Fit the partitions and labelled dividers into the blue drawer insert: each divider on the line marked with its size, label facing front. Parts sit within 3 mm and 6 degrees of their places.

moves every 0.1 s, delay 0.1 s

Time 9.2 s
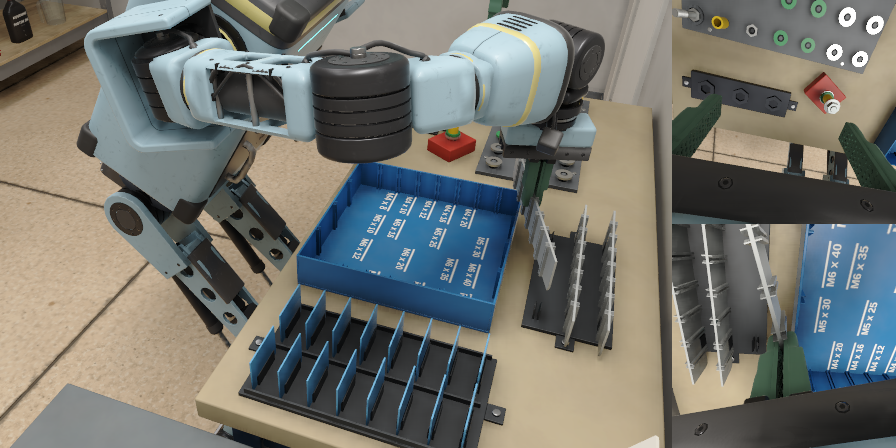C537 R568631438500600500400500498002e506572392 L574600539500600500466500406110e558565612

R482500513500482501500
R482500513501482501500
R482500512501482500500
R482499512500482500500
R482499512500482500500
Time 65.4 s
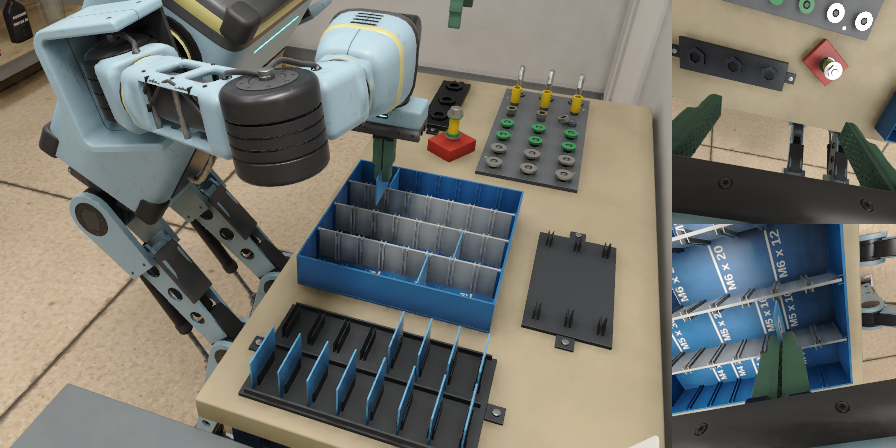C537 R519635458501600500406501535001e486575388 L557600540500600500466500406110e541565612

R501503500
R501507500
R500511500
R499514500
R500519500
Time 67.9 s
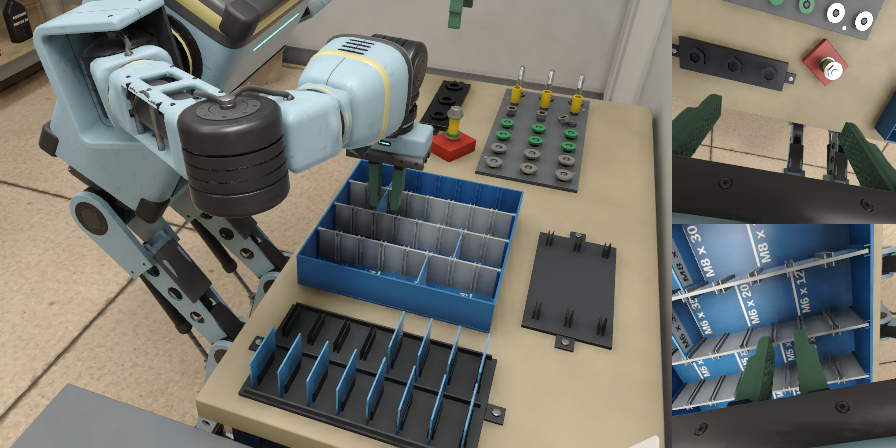C537 R519638443501600501406501535020e477579380 L557600540500600500466500406110e541565613

R500500451
R500500451e468503485
R500500452500500501500e470502488
R500500452e473504490
R501500451e475504492
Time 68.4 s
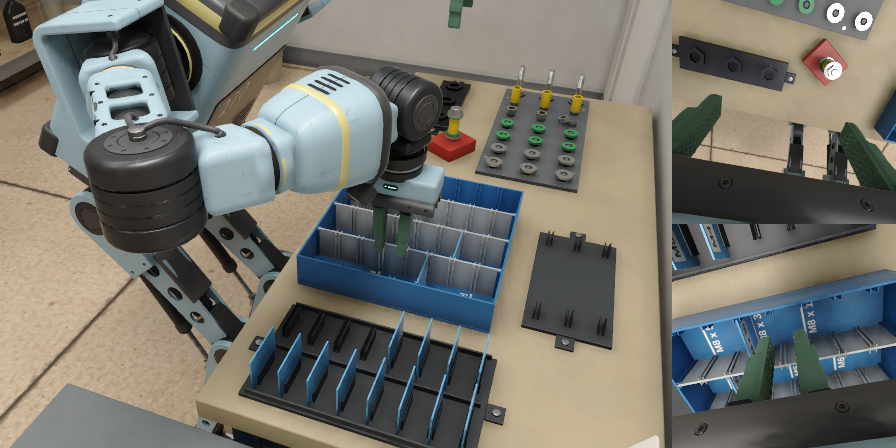C537 R520638413500600501406500534020e455582370 L557600540500600500466500406110e541565613

R501503452e478504493
R500508453e481505495
R500510460
R501507471
R501503484
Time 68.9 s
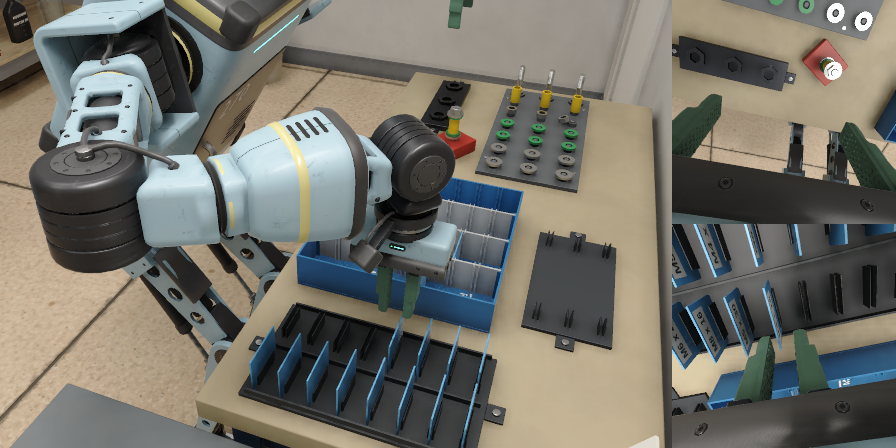C537 R520642391500600501406500535020e447584368 L557600540500600500466500406110e541565613

R500501494
hold
hold
R500507501
R500513500
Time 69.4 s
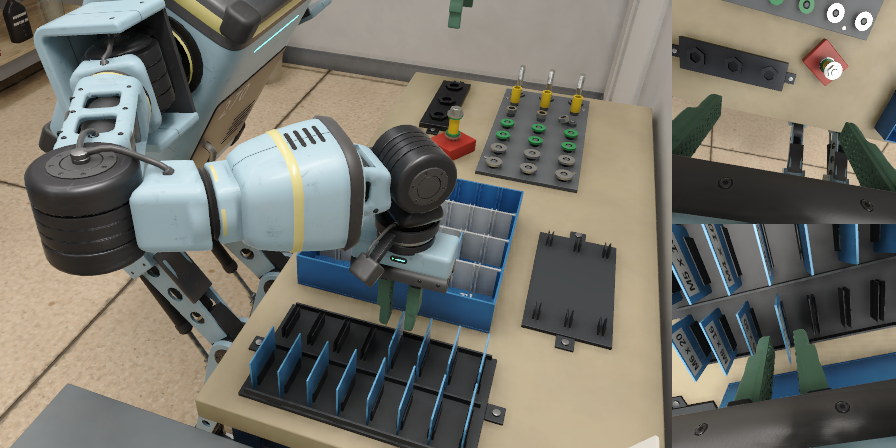C537 R520643389500600500406500535020e445585367 L557600540500600500466500406110e541565612

R500516500
R500514500
R500510500
R500505500
hold
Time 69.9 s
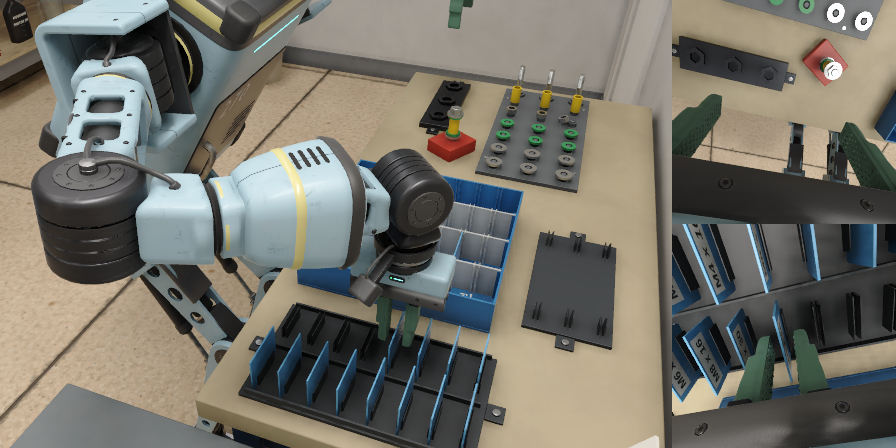C537 R520649389500600500406500535020e446588367 L557600540500600500466500406110e541565612

hold
R500500500500500500480
hold
hold
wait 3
R500499500
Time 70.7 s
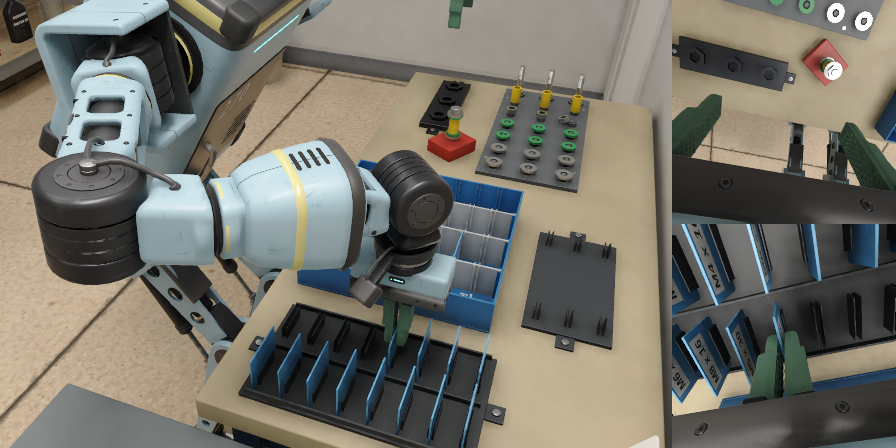C537 R520649389500600500406500535002e446588367 L557600540500600500466500406110e541565612

R500491500
R500481501
R501468502
R502460505e503484502 Le500500501
R507467517
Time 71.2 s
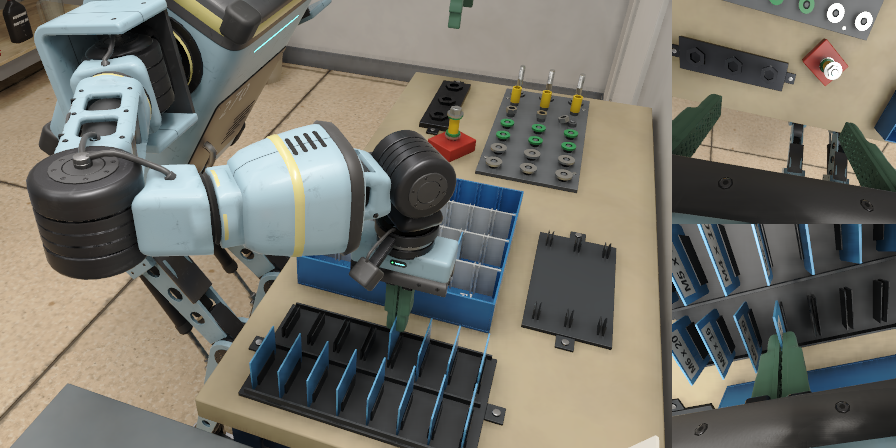C537 R520639389500600500406500535001e446583368 L557600540500600500466500406110e541565613

R512481530
R516492540
R518498546
R518500549e535492513
R518500549
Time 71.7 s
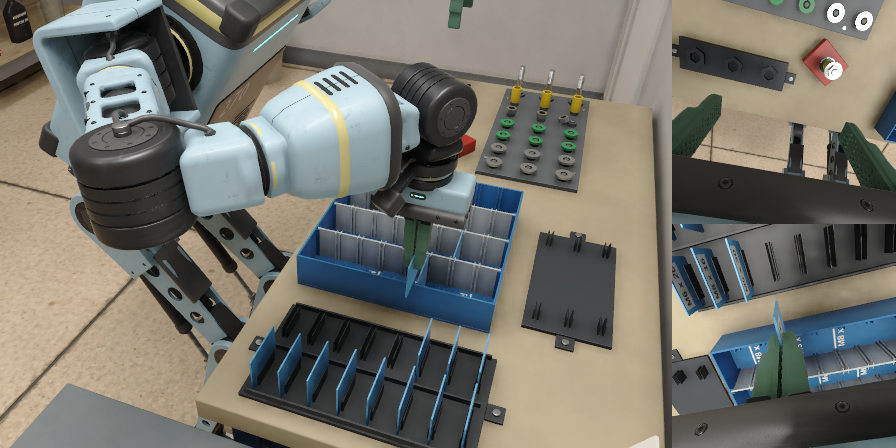C537 R528632409500600500406500535001e462579373 L557600540500600500466500406110e541565612

R519499548
R519500548
R519500548500500499500
R518500548e534493525
R518500548
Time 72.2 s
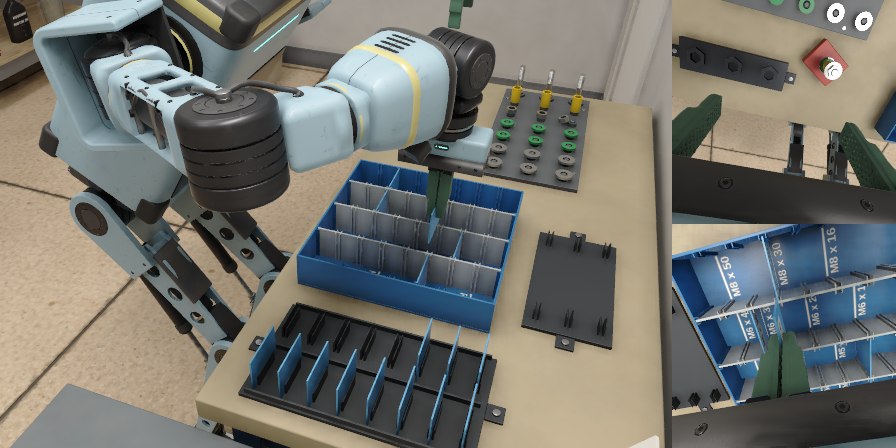C537 R538631436500600500406500535001e482576385 L557600540500600500466500406110e541565612

R519501548
R519505548
R517509545
R513508535
R509504523
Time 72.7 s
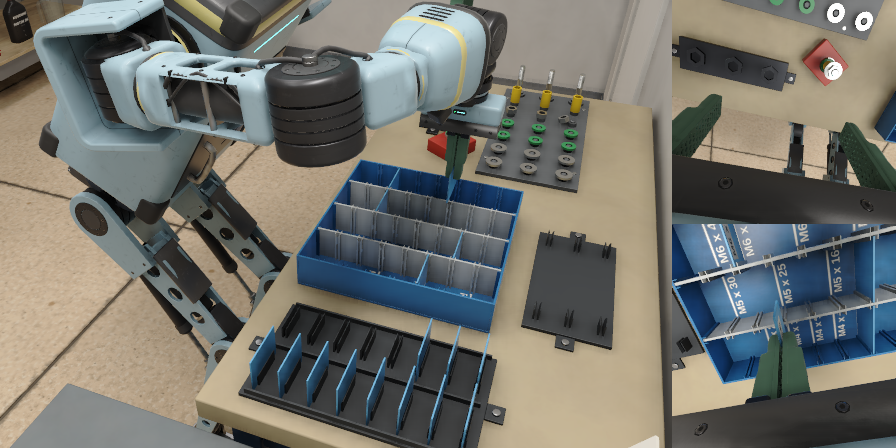C537 R547634462500600500406500534001e499577402 L557600540500600500466500406110e541566612

R504501511
hold
hold
hold
R501503499
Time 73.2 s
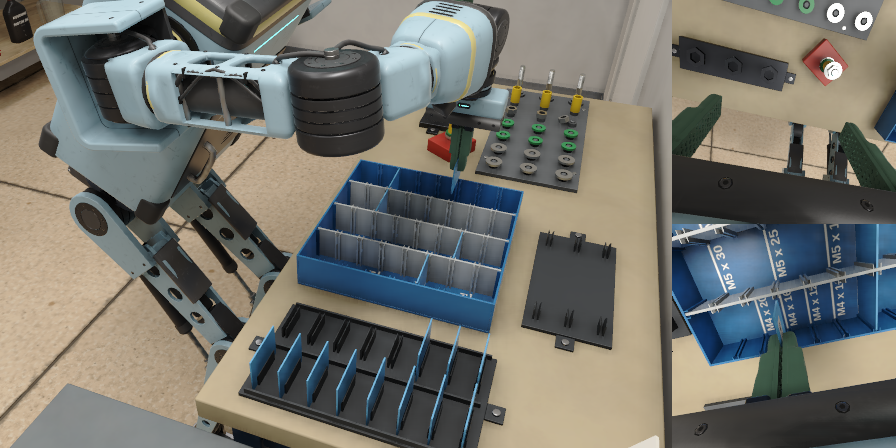C537 R549635466500600500406500535001e501577405 L557600540500600500466500406110e541566612

R501507499e501501501
R500512500e501502501
R500515500
R500519500
R500522500
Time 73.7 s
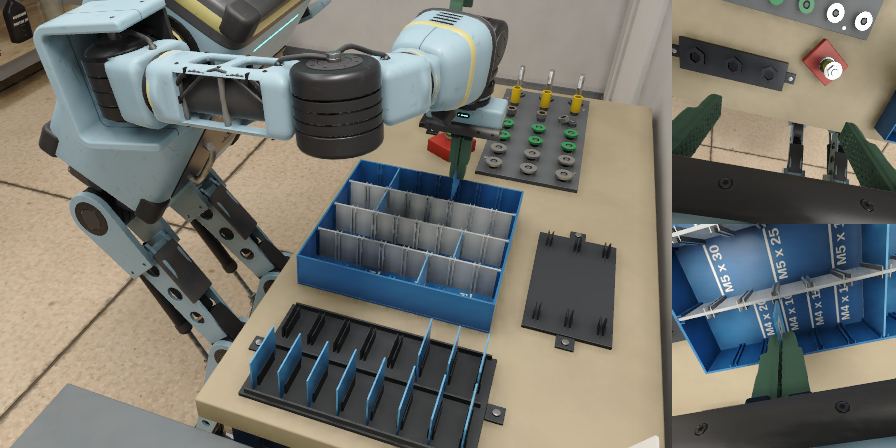C537 R549640466500600500406500535001e501580405 L557600540500600500466500406110e541565613

R500521500
R500517500
R500511500
R500507500
hold
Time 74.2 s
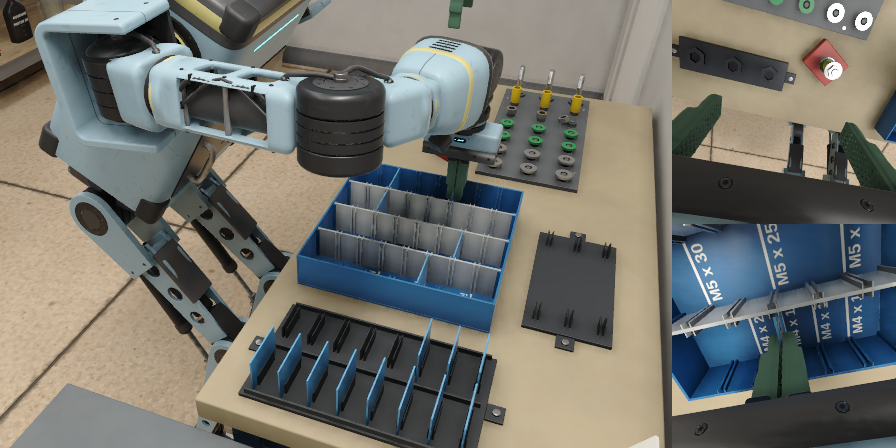C537 R549649466500600500406500535001e502584405 L557600540500600500466500406110e541565613

R500501500
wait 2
R500501500499500500519
hold
R501500500500500500500
hold
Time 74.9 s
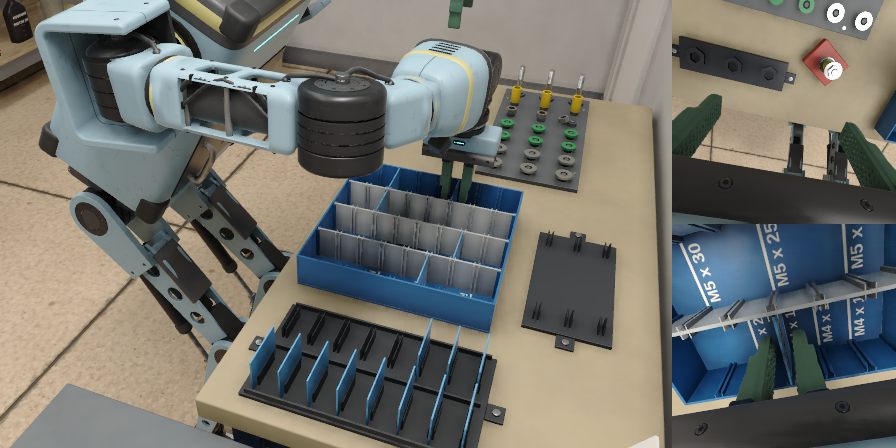C537 R549650466501600500406501534020e502584405 L557600540500600500466500406110e541565613

R500495500
R499487500
R499479497
R498474492
R495477482
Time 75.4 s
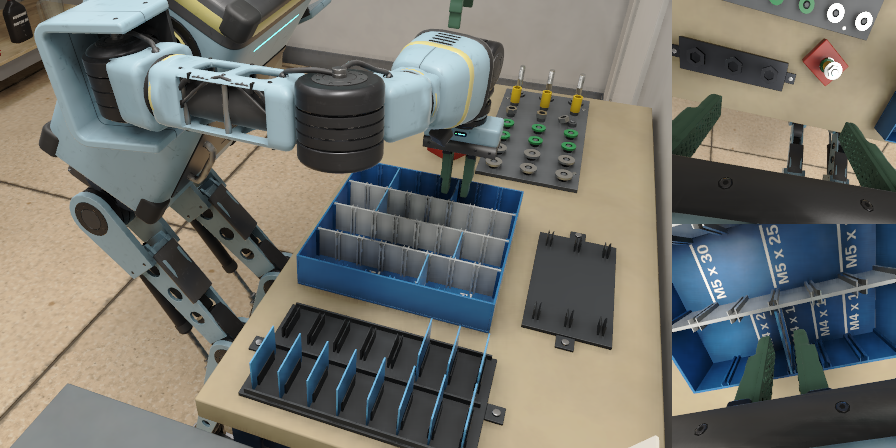C537 R549643465501600500406501535020e500580403 L557600540500600500466500406110e541565613

R492488468
R489497458
R488500453e472498469
R487500452
R487500452
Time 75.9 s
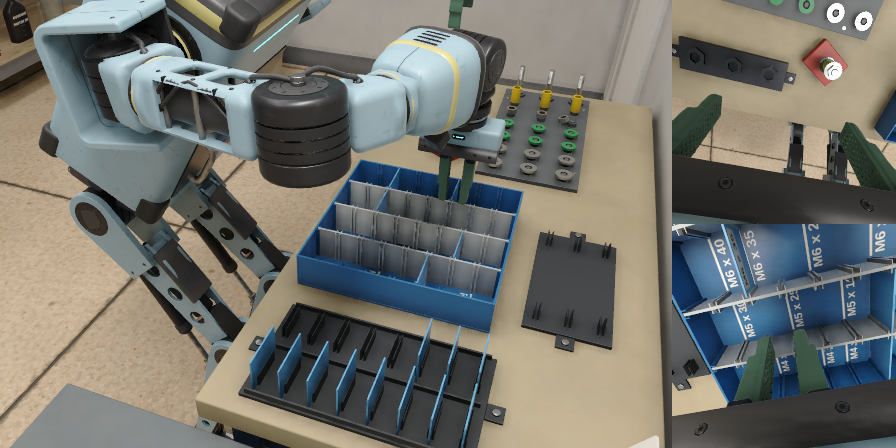C537 R544638445501600500406501534020e487579388 L557600540500600500466500406110e541565613

R487500452500500501500
R487500452
R487500452
R487500453e470502482
R487500453e470500485
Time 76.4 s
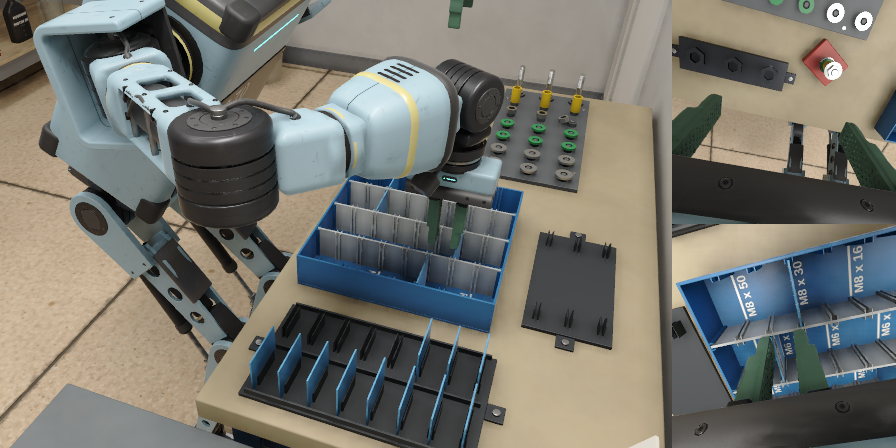C537 R537638418500600500406500534020e469581376 L557600540500600500466500406110e541565613

R488500452e471502487
R488503452e472504488
R487509453e474506490
R490509460500500500500
R493507471
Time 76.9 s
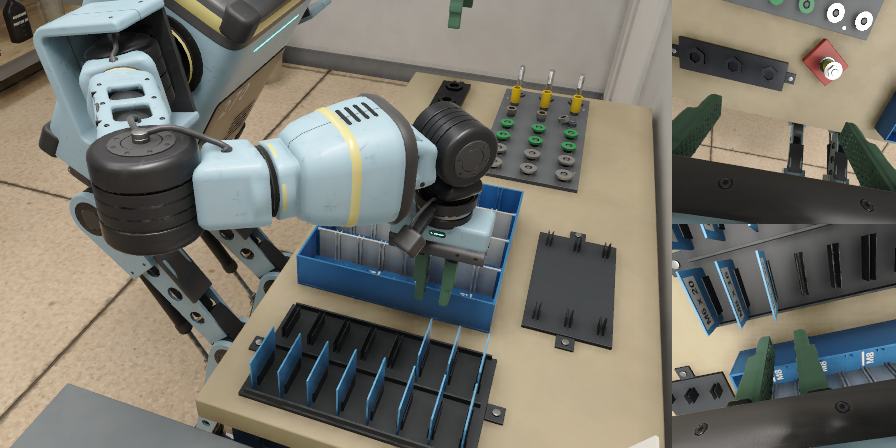C537 R530641392500600500406500535020e455583370 L557600540500600500466500406110e541566612

R496504483
hold
hold
hold
R500506500
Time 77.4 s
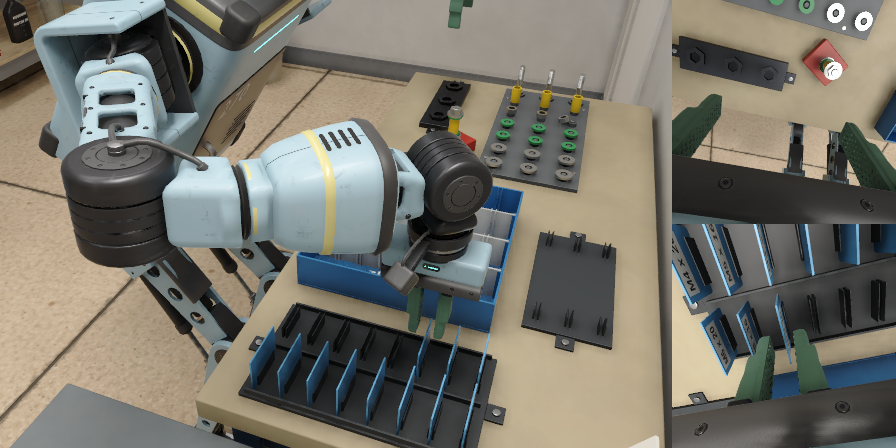C537 R529642386500600500406500534020e453584369 L557600540500600500466500406110e541566612

R500513500
R500516500
R500514500
R500510500
R500505500
